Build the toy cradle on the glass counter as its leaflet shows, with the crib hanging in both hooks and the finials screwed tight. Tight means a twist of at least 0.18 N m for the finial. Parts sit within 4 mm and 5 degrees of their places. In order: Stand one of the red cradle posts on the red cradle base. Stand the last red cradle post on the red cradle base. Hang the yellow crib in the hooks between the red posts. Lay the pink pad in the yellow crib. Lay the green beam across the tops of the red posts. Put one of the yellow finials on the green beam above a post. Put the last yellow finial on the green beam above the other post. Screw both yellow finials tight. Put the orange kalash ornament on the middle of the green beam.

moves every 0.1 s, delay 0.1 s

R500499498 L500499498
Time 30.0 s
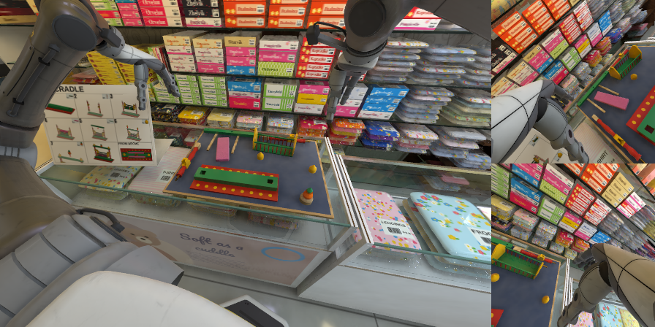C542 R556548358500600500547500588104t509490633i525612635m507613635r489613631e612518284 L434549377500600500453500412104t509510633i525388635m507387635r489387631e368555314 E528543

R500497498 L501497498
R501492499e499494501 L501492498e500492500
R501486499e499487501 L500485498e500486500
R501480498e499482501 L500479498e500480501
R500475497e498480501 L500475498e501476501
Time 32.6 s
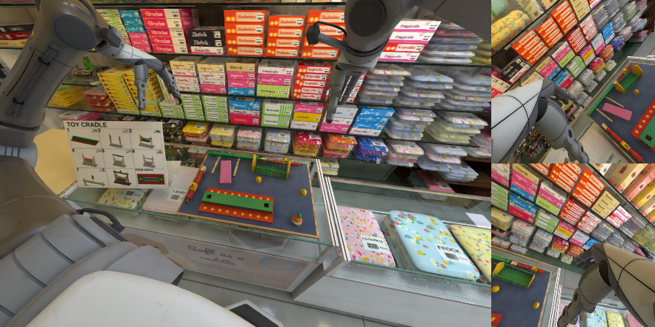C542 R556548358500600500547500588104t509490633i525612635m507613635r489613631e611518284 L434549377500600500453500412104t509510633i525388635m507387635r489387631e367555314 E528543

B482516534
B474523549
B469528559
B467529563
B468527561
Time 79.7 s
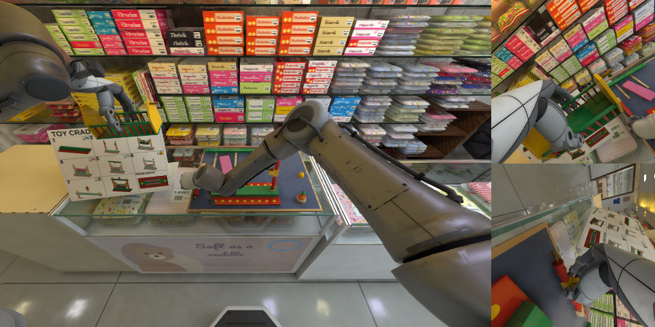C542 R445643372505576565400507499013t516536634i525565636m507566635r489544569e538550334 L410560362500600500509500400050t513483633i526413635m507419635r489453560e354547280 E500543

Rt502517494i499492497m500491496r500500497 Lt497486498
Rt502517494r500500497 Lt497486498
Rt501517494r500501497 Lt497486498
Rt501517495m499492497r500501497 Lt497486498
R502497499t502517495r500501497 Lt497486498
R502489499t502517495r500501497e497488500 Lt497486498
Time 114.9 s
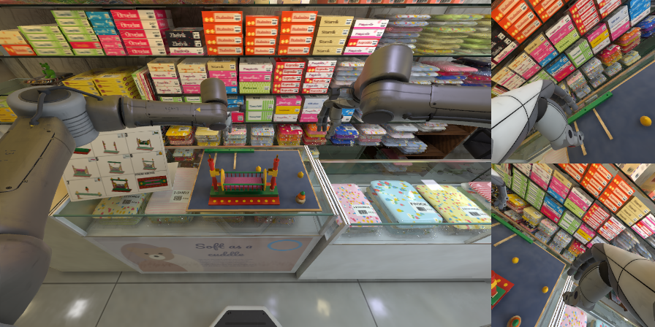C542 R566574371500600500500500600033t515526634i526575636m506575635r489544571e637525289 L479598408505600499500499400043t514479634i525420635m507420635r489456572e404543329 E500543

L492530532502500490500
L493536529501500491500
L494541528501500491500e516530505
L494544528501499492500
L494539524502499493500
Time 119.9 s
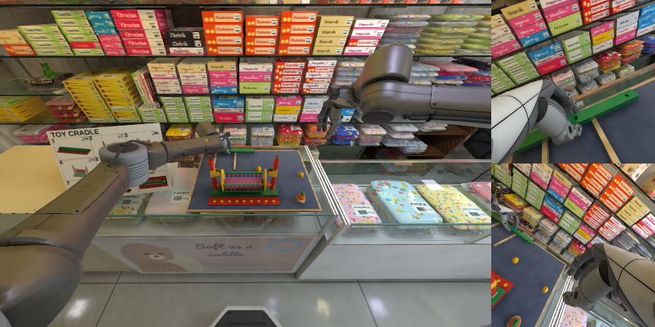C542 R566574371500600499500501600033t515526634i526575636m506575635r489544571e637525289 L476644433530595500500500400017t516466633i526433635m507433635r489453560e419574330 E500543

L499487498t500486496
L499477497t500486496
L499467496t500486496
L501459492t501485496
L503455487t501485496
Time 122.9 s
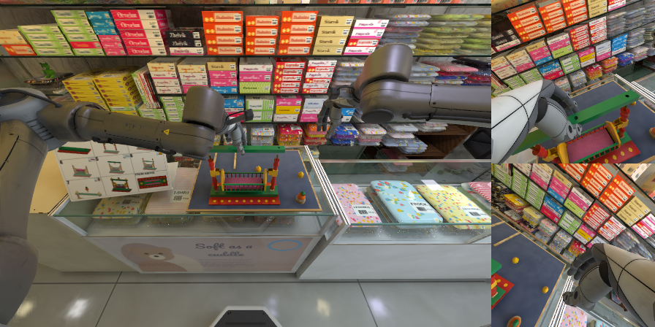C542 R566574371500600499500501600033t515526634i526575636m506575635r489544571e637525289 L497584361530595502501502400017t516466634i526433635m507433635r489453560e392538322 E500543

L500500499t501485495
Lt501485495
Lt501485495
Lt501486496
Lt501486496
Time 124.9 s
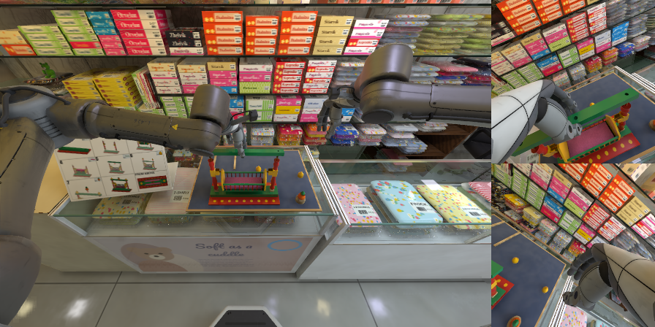C542 R566574371500600499500501600033t515526634i526575636m506575635r489544571e636525289 L497587362525597495501495400017t516466634i525433635m507432635r489453560e395538324 E500543

Lt501486495
Lt501486496
L499498499t501486496
L499497498502501500500t500486496
L500495498502501501500t500485496
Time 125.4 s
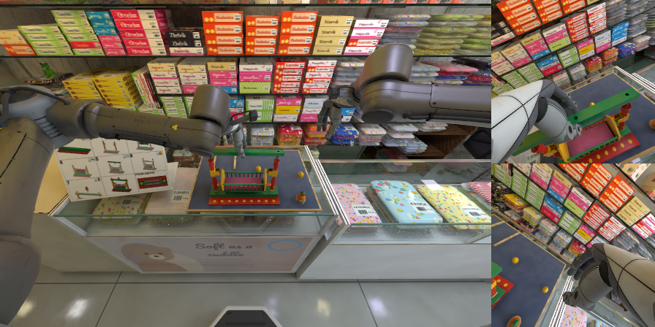C542 R566574371500600499500501600033t515526634i526575636m506575635r489544571e636525289 L497587362525597496501495400017t516466633i525433635m507433635r489453560e395537324 E500543

L500495498501501503500t500485496
L500496499t500485496
Lt500485496
Lt500485495
Lt500485495
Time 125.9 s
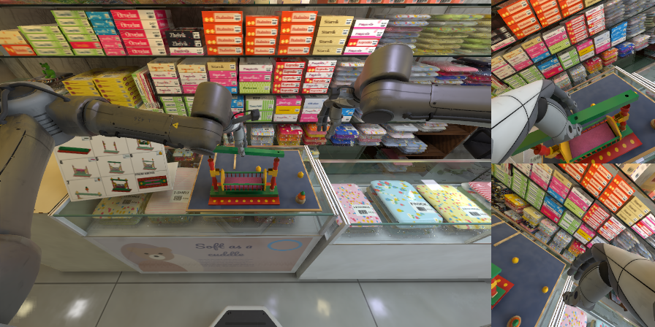C542 R566574371500600499500501600033t515526634i526575636m506575635r489544571e636525289 L497586362522597497500497400017t516466634i525433635m507433635r489453560e396536324 E500543

Lt500485495
Lt500486496
Lt500486496
L499500499t500486496
L499503500499500499500t500485496
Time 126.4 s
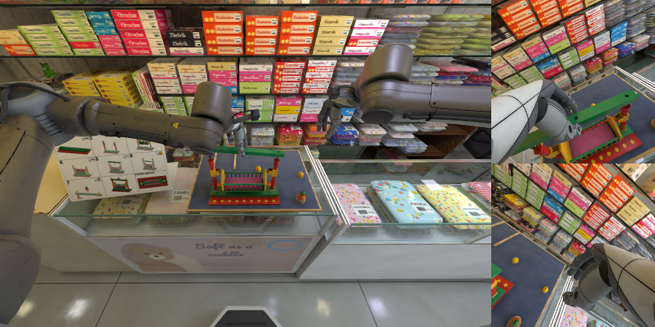C542 R566574371500600499500501600033t515526634i526575636m506575635r489544571e636525289 L497586362522597497500497400017t516466634i525433635m507433635r489453560e396536324 E500543

L500505501t500485496
L500506501499500499500t500485495
L499506499t500485495
L498505497t500485495
L498503496t500485495
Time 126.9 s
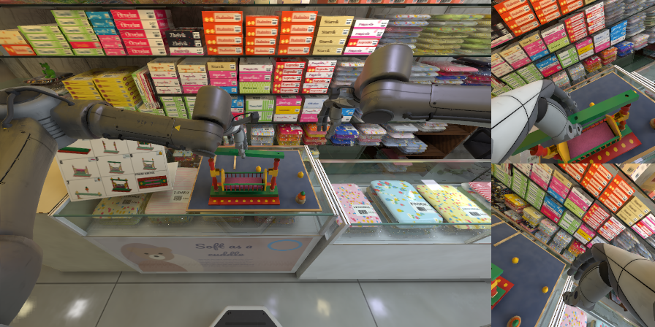C542 R566574371500600499500501600033t515526634i526575636m506575635r489544571e636525289 L497589362524597495500495400017t516466634i525433635m507433635r489453560e396539324 E500543

Lt500485495
Lt500485495
Lt500486495
Lt500486495
L498500499500500499500t500485496
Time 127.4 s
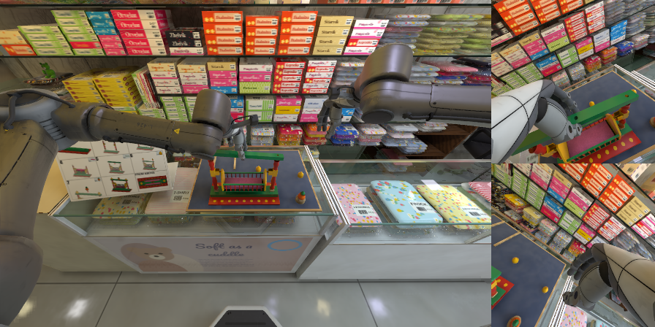C542 R566574371500600499500501600033t515526634i526575636m506575635r489544571e636525289 L497590362524597495500495400017t516466633i525433635m507433635r489453560e396539324 E500543

L498501499500500498500t500485496
L498502499501499498500t500485496
L498502498501499498500t500485495
L499501498500500498500t500485495
Lt500485495m499506498
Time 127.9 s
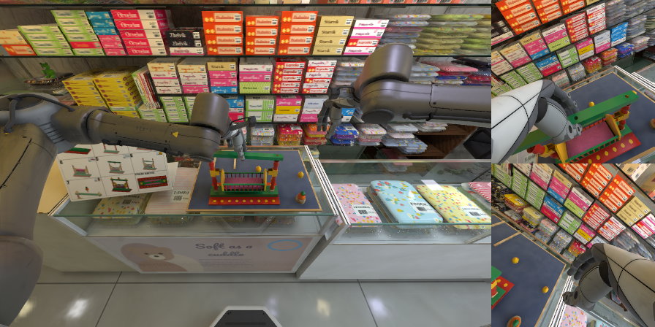C542 R566574371500600499500501600033t515526634i526575636m506575635r489544571e637525289 L497591361527596496501496400017t516466634i525433635m507433635r489453560e394541324 E500543

Lt500486495
Lt500486496
Lt500486496
Lt499486496
Lt499485496m500506498
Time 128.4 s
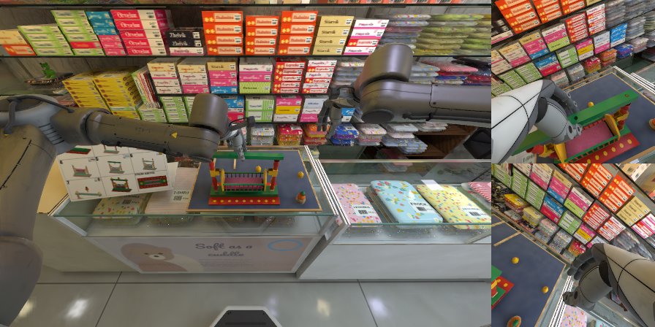C542 R566574371500600499500501600033t515526634i526575636m506575635r489544571e636525289 L497591362527596496500495400017t516466634i525433635m506433635r489453560e394541324 E500543

L499500500t499485496
L500502501501500500500t499485495
L501503500t499485495
L500504499501500498500t499486495
L498503499501500497500t499486495
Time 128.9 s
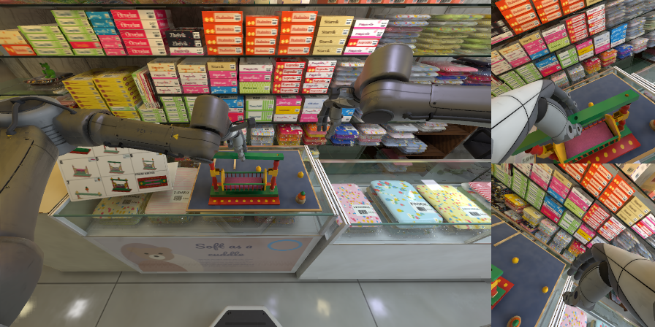C542 R566574371500600499500501600033t515526634i526575636m506575635r489544571e636525289 L497592362528596497500496400017t516466634i525433635m507432635r489453560e394543324 E500543

L498501499t499486495
Lt499486495
Lt499486496
Lt499486496
Lt499486496
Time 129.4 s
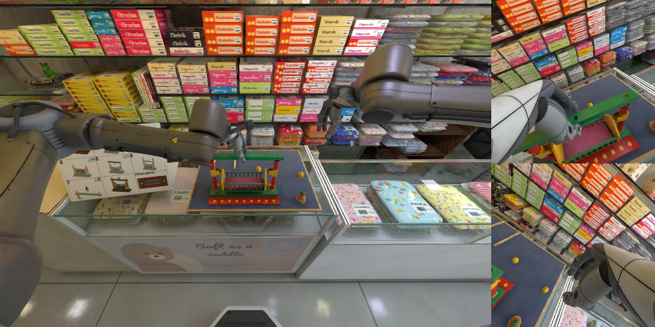C542 R566574371500600499500501600033t515526634i526575636m506575635r489544571e637525289 L497593362530595497500497400017t516466633i525433635m507433635r489453560e393544323 E500543

Lt499486496
Lt499486496
Lt499486496
Lt499486496
Lt499486496
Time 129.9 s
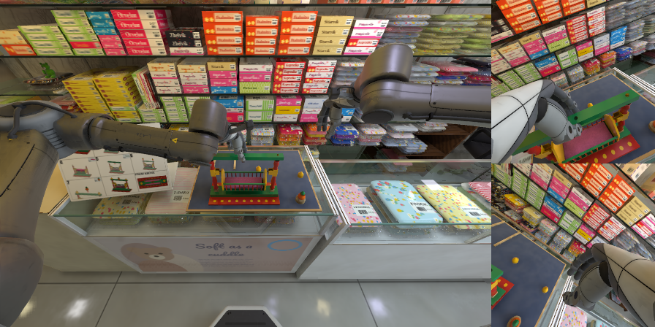C542 R566574371500600499500501600033t515526634i526575636m506575635r489544571e637525289 L497593362530595497500497400017t516466633i525433635m507433635r489453560e393544323 E500543

Lt499486496
Lt499486495
Lt498486495
Lt498486496
L499500498501500500500t498486496
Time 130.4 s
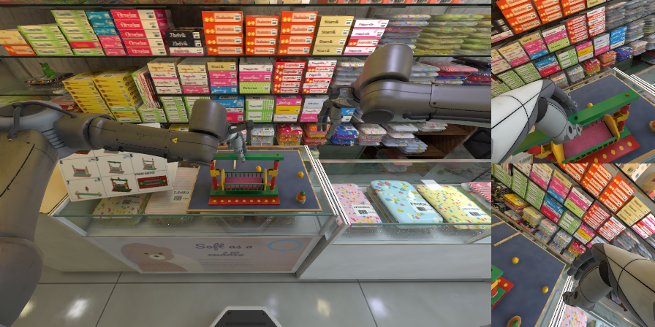C542 R566574371500600499500501600033t515526634i526575636m506575635r489544571e637525289 L497593362530595497500497400017t516466633i525433635m507433635r489453560e393544323 E500543

L499501497503500499500t498486496e498501499
L499503496504500499500t498486496e497503499
L498502496505500499500t498486496e497508499
L498501497t498486496
L499501498t498486496
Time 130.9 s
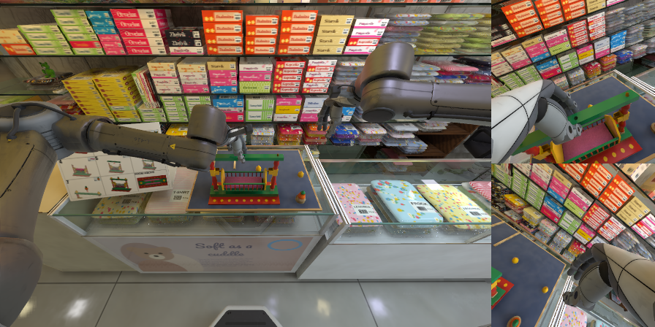C542 R566574371500600499500501600033t515526634i526575636m506575635r489544571e637525289 L497594361531595503500503400017t516466633i525433635m507433635r489453560e392546323 E500543

Lt498486496
Lt498486496
Lt498486495
Lt498487496i499507498
Lt499494499i500503499m500503499
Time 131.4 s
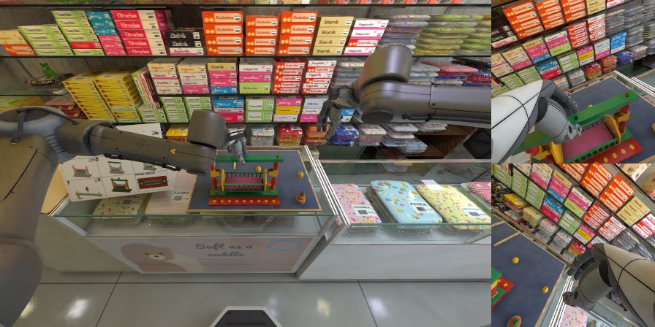C542 R566574371500600499500501600033t515526634i526575636m506575635r489544571e637525289 L497595361531595503500503400017t516466633i525433635m507433635r489453560e392547323 E500543

Lt500501500i500499500m500499500
hold
Li500499500m500499500
Lt500501500i500499500m500499500
Lt500502500i500498500m500498500
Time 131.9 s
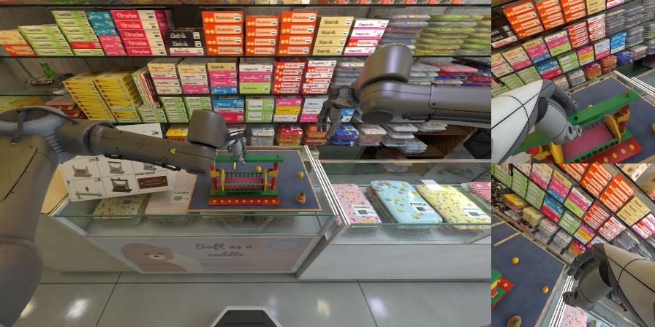C542 R566574371500600499500501600033t515526634i526575636m506575635r489544571e637525289 L497595361531595503500503400021t516468634i525431635m507431636r489453560e392547323 E500543

Lt499506500i500494500m500494500r500501502
Lt499509500i500491500m500491500r500502505
Lt498511500i500489500m500489500r500503507
Li500491500m500491500r500502507
Li500495500r500501505
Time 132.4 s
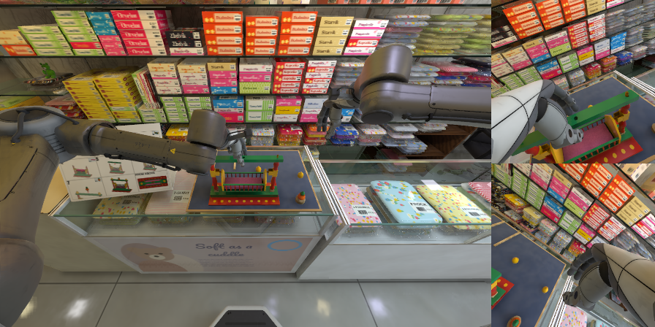C542 R566574371500600499500501600033t515526634i526575636m506575635r489544571e637525289 L497595361531595503500503400044t514479634i525420635m507419636r489456567e392547323 E500543

Lr500500503
hold
Lr500500501
R496502500500497500500t499497500i500504500m500504500 L499494499
R493506502500494500500t499494500i500507500m500507500 L499486499501500500500
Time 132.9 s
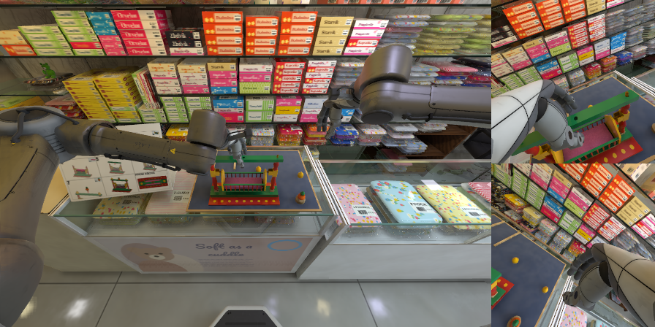C542 R566574371500600499499501600033t515526634i526575636m506575635r489544571e636526289 L497595361531595503500503400049t513482634i525416635m507416636r489457571e392546323 E500543

R488511505500489500500 L499477499
R484516507500484500500 L498470499
R482519508500482500500 L490471500499500502500
R482519508501482500500 L480476501499500503500
R482518508501482500500 L467483503500500504500e479481483
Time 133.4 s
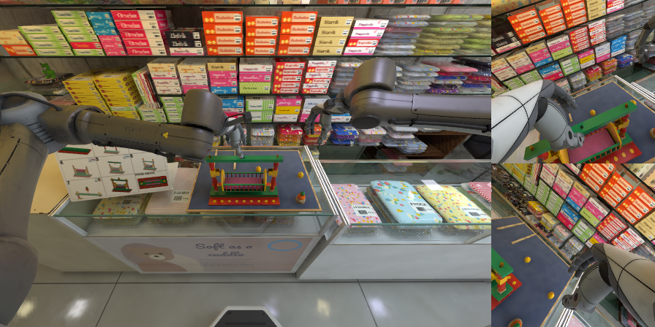C542 R558583375501600499473501596045t514520634i526582636m506582635r489544571e634531295 L494582362529596503500503400050t513482634i525416635m507416636r489457571e389536320 E500543

R481518508500482501500 L457490504500500506500
R481519508500482501500e490509515 L452493505499500507500
R481519508501482500500 L450495506499500507500
R481518508501482500500 L451494506499500507500
R482519508500482501500 L452494506499500507500
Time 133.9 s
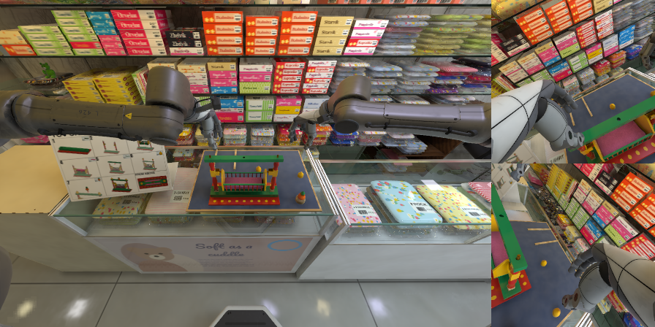C542 R549593380501600499442501581045t514520634i526582636m506582635r489544571e629536302 L470577365518598502500503400050t513482634i525416635m507416636r489457571e374530306 E500543

R483518508500483501500 L453495506499500507500e480489475
R483518508501483500500 L452495505499499507500
R483519507501482500500 L452494505499499507500
R483519508500482500500 L452495506499500507500
R483518509500482500500 L460496505499500506500
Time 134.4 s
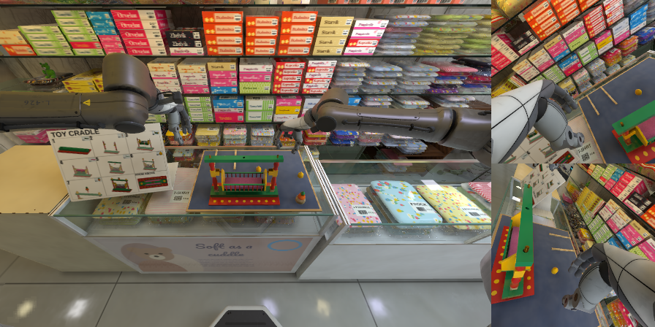C542 R539604385501600500418501557045t514520634i526582636m506582635r489544571e621542312 L443575369505600501500501400050t513482634i525416635m507416636r489457571e363525292 E500543

R482518508500482500500 L470496503500500504500
R482519508500482500500 L483497501500500503500
R483519508500482500500
R484518508501482501500e471518519
R484518508501482501500
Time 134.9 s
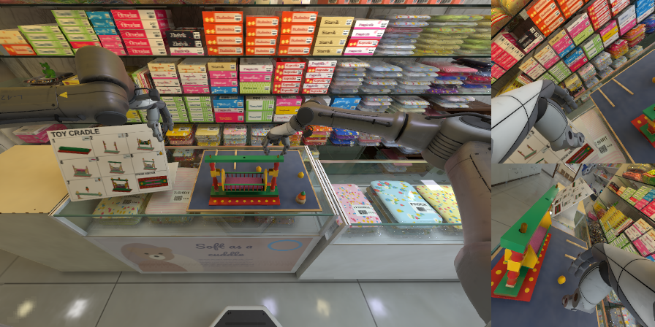C542 R529615391501600499403501525045t514520634i526582636m506582635r489544571e608552321 L432574371500600500500500400050t513482634i525416635m507416636r489457571e361524288 E500543

R483519508501483500500
R483520508500483499500
R483517509500482500500
R483518508500482500500 L500499499
R486516506501485500500
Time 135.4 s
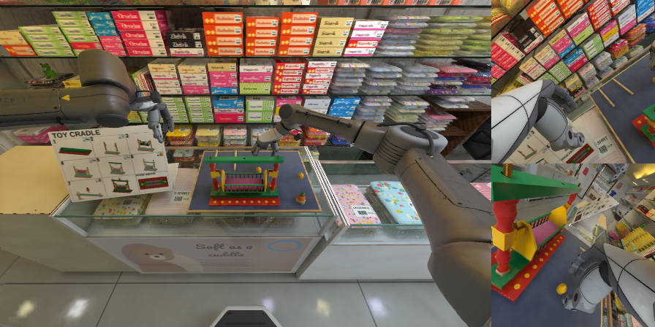C542 R520627396500600499400500491045t514520634i526582636m506582635r489544571e589563330 L432575371500600500500500400050t513482634i525416635m507416636r489457571e361525288 E500543

R489511504501489500500
R495505501501493499500
R499501499
hold
hold
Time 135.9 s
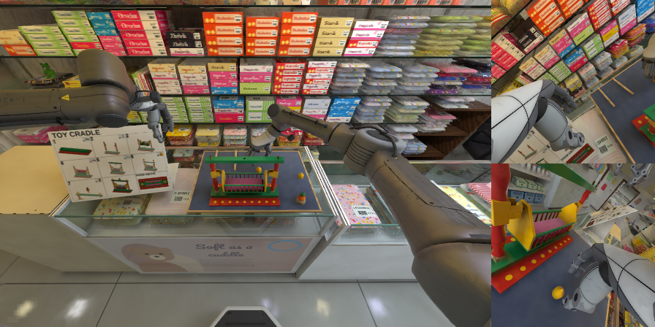C542 R516632398500600500403500476045t514520634i526582636m506582635r489544571e580565332 L432575371500600500500500400050t513482634i525416635m507416636r489457571e361525288 E500543

hold
hold
hold
R503499498 L502499499
hold
hold
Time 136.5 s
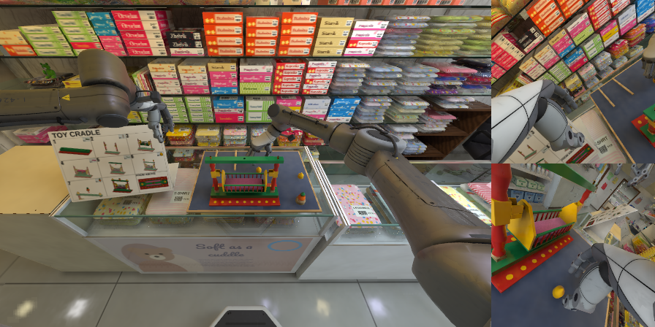C542 R516632398501600500403501477045t514520634i526582636m506582635r489544571e581565332 L432575371500600500500500400050t513482634i525416635m507416636r489457571e361525288 E500543

hold
R501512499
R501525499500501501500
R500526498
R501521498
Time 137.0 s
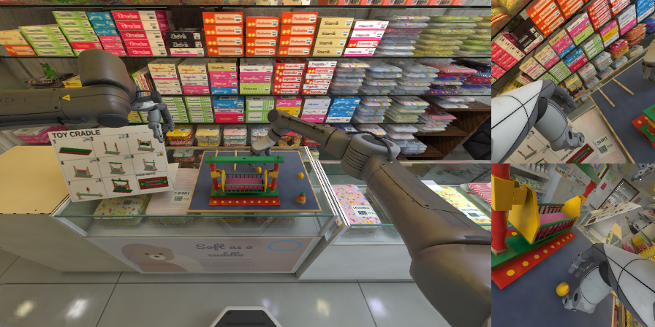C542 R516640398500600500403500477045t514520634i526582636m506582635r489544571e578570331 L432575371500600500500500400050t513482634i525416635m507416636r489457571e361525288 E500543

R501517498500500500500
R500514498
R501507498
hold
R501500498
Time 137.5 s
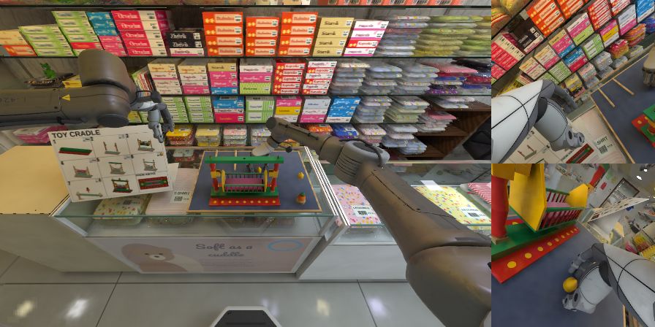C542 R516646398500600500403500477045t514520634i526582636m506582635r489544571e576574331 L432575371500600500500500400050t513482634i525416635m507416636r489457571e361525288 E500543

Rt501504500i500498500m500498500
Rt501507500i500494500m500495500
hold
Rt501506500i500494500m500495500
Rt501505500i500494500m500495500
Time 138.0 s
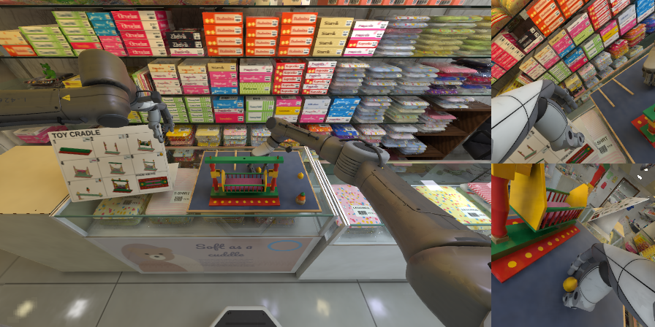C542 R516646398500600500403500477035t514524635i526575636m506577635r489544571e576574331 L432575371500600500500500400050t513482634i525416635m507416636r489457571e361525288 E500543

Rt501506500i500494500m500495500
Rt501506500i500494500m500495500
Rt501507500i500494500m500495500
Rt501507500i500494500m500495500
Rt501508499i500494500m500495500
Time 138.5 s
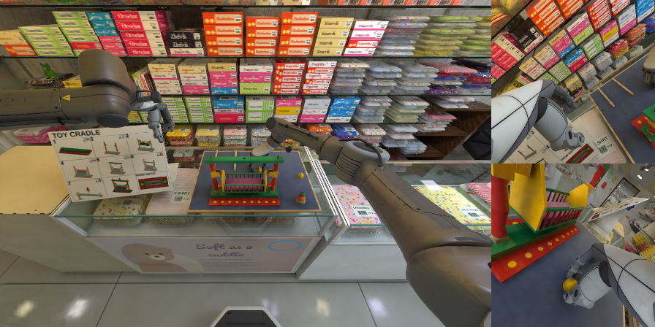C542 R516646398500600500403500477022t515529635i526566636m506568635r489544571e576574331 L432575371500600500500500400050t513482634i525416635m507416636r489457571e361525288 E500543

Rt501504499i499499500m500495500
R500499498t501507498i499497499m500499499
R501492498t502513497i499494498m500497498r500500499
R501483498t502518495i499491497m500495497r500500497
R500470497t502518495i498490497m500493497e506483503 L502498498
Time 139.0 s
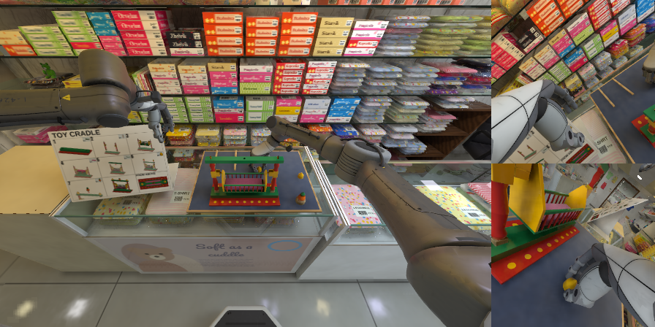C542 R516643398500600500403500477019t515531635i527565636m507567635r489544570e577572331 L432575371500600500500500400050t513482634i525416635m507416636r489457571e361525288 E500543

R499460496500501500500t502517495r500500497e509477503
R495453494500502500500t501517495r500500497e510475502
R491450491500504501500t501517495r500500497e512475501
R489448489500505501500t501517495r500501497
R489448489499504500500t501516495r500501497
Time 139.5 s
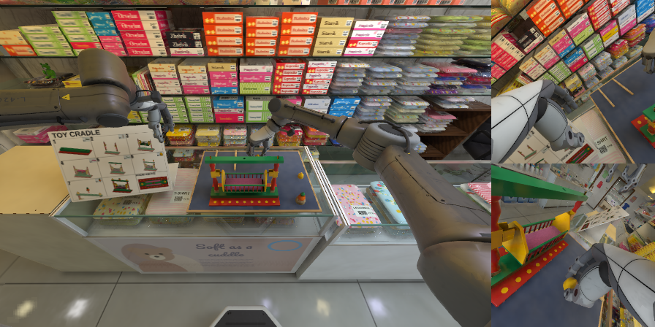C542 R512618395500600500401500483018t515532634i526565636m507567635r489544565e586558331 L432575371500600500500500400050t513482634i525416635m507416636r489457571e361525288 E500543

R488447489499504500500t501516495r500501497
R488447488500505501500t501516496r500501497e504471500
R487450488500505501500t501516496e502470499
R487454488499505500500t501516496r500501498
R485459486499506500500t501517495r500501499
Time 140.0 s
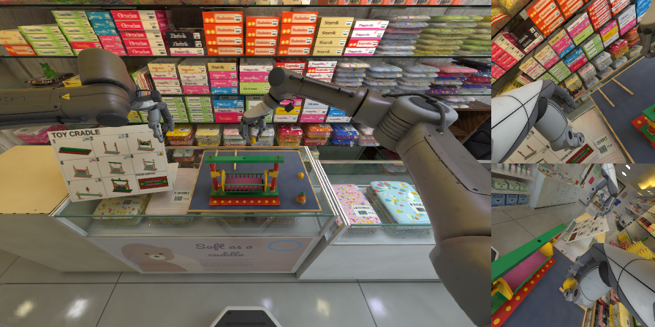C542 R505590389500600500400500492018t515531635i526565636m507567635r489546561e589542330 L432575371500600500500500400050t513482634i525416635m507416636r489457571e361525288 E500543

R482464484500507501500t501517495
R474472478500509501500t501517495
R466479471500512500500t501517495
R461489468500514500500t501517495e491480500
R460498467500515501500t501517495e489484501
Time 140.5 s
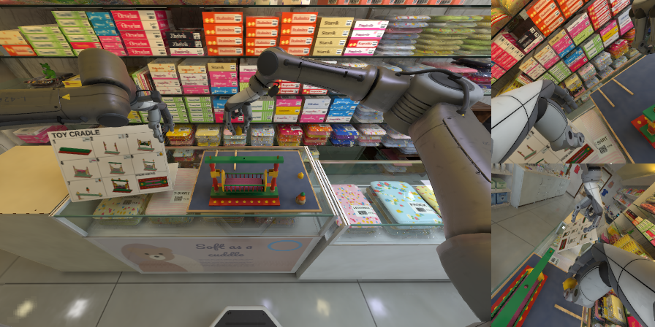C542 R488577377500600500401500512018t515531634i526565636m507567635r489546560e588530329 L432575371500600500500500400050t513482634i525416635m507416636r489457571e361525288 E500543

R459506466500515501500t501516495e485487502
R460512467500515501500t501516495
R468516473500512501500t501516496
R477519481501508501500t501516496
R489518489501504501500t501516496
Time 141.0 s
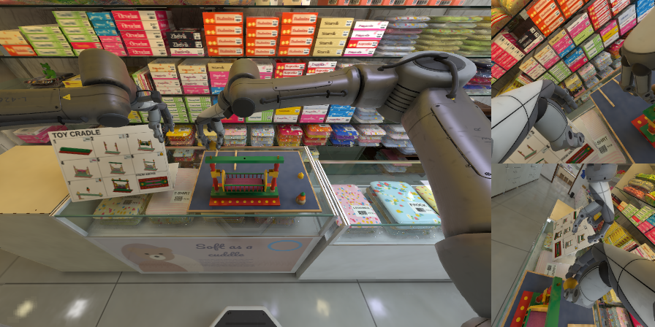C542 R469584362500600500406500535018t515531635i526565636m507567635r489546560e579527331 L432575371500600500500500400050t513482634i525416635m507416636r489457571e362525288 E500543

R498514495t501517496
R501508498t501517496
R501502499500500501500t501517495
Rt501517495
Rt501516495i498490496
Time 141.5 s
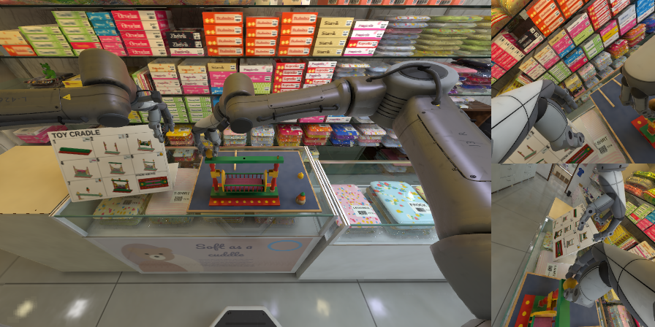C542 R468588361499600500407499536018t515532635i526565636m507567635r489546560e579530332 L432575371500600500500500400050t513482634i525416635m507416636r489457571e361525288 E500543

Rt500516495
R502500499500500501500t500516495
R502500499499500502500t500517496
R502500499499500502500t500517496
R502501500499500502500t500517496
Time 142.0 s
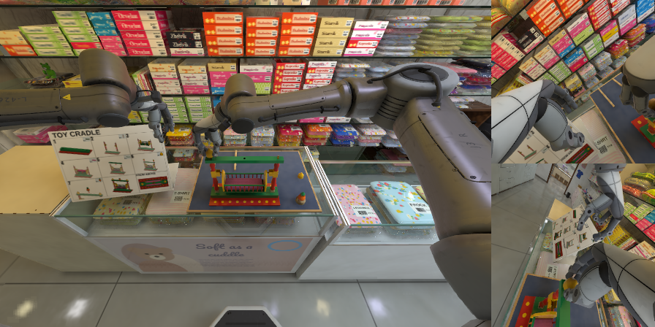C542 R468588361497600499407497537018t515531635i526564636m507567635r489546560e580531332 L432575371500600500500500400050t513482634i525416635m507416636r489457571e362525288 E500543

R502502499t500517495i498491497
R501502499500500501500t500517495
R501503498t500517495
R501504498t500517495
R501504499t500517495
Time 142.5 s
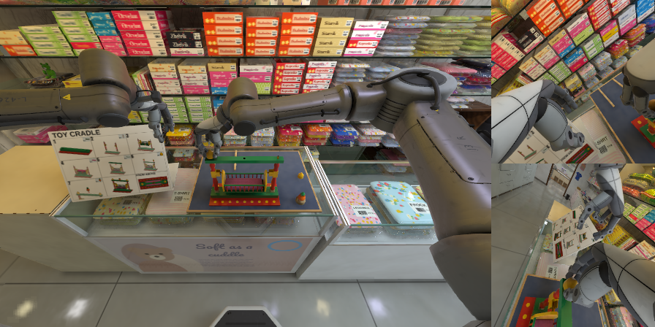C542 R468590361495600499407496537018t515531635i526565636m507567635r489546560e580533332 L432575371500600500500500400050t513482634i525416635m507416636r489457571e362525288 E500543

R501503499t500517495
Rt500517495
Rt500516496
Rt500516496
Rt500516496
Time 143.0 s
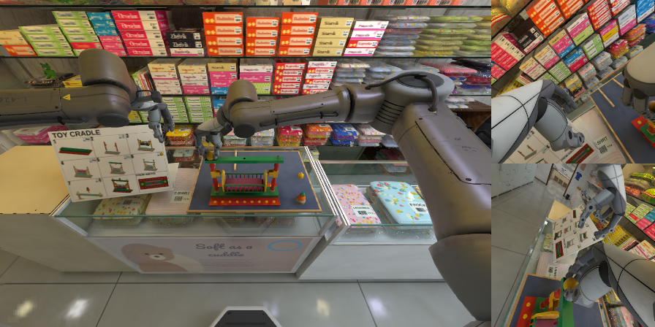C542 R468591361495600499407496537018t515531635i526565636m507567635r489546560e580533332 L432575371500600500500500400050t513482634i525416635m507416636r489457571e362525288 E500543

Rt500512497i499493498m500495498
Rt500504499i500498499m500498499
Rt500499500i500501500m500501500
hold
Ri499501500m500501500
Rt500499500m500501500
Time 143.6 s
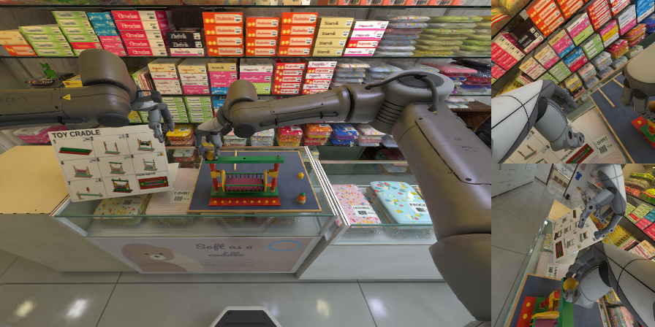C542 R468591361495600498407496537022t515529635i527566636m507568635r489546560e580533332 L432575371500600500500500400050t513482634i525416635m507416636r489457571e362525288 E500543

Rt500497500i500503500m500503500
Rt499494500i500509500m500507500r500499503
Rt499493499i500511499m500509500r500499506
Rt499492499i500511499m500510500r500499506
Rt499496499i500507500r500499506
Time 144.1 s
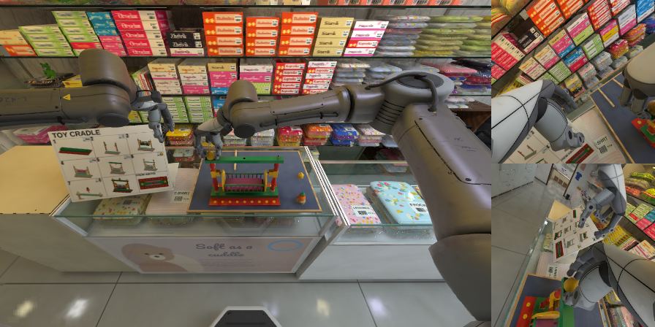C542 R468591361495600498407496537038t514523634i526576635m507577635r489545565e580533332 L432575371500600500500500400050t513482634i525416635m507416636r489457571e362525288 E500543

Rr500499505
R501498499r500499504
R501491498
R502483498
R503474499
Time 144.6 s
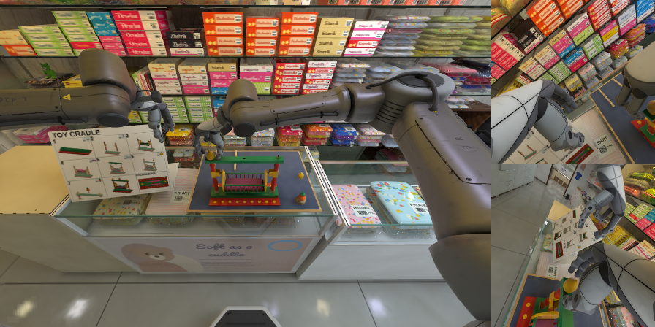C542 R468589361495600499407496537046t514520634i526582635m507582635r489544571e581531332 L432575371500600500500500400050t513482634i525416635m507416636r489457571e362525288 E500543

R506466500e503479495
R517462503e510477492
R528461506e520480489
R536463508
R541466509500500499500
